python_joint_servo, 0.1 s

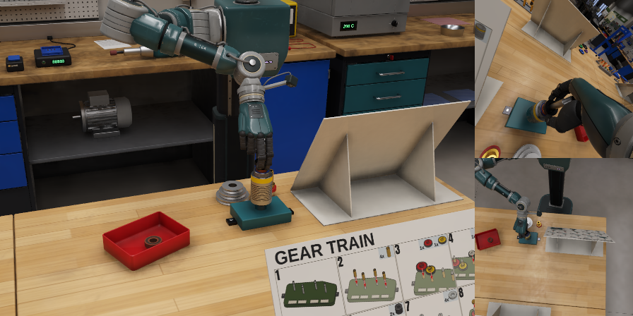R joints 109 39 -117 117 57 -67 93, 539 -81 1017, 1 1 -100, 100 -8 0, 29, tips 14 25 124, 24 69 125, 6 68 125, -10 43 56, -22 42 51. Torso joints 736. Base. Camera 1736 -421 1583, -89 21 -41, 22 97 1
arm.servo_j([1.905, 0.688, -2.047, 2.041, 0.991, -1.166, 1.617])
arm.gripper.move(0.029)
arm.move_thumb(0.014, 0.025, 0.124)
arm.move_index(0.024, 0.069, 0.125)
arm.move_middle(0.006, 0.068, 0.125)
arm.move_ring(-0.010, 0.043, 0.056)
arm.move_little(-0.022, 0.042, 0.051)
torso.move(0.736)
base.move(0.000, 0.000, 0.000)

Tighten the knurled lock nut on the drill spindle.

arm.servo_j([1.877, 0.532, -2.008, 1.953, 1.104, -1.475, 2.036])
arm.gripper.move(0.014)
arm.move_thumb(0.019, 0.041, 0.120)
arm.move_index(0.023, 0.061, 0.123)
arm.move_middle(0.006, 0.062, 0.123)
arm.move_ring(-0.010, 0.042, 0.056)
arm.move_little(-0.021, 0.041, 0.051)
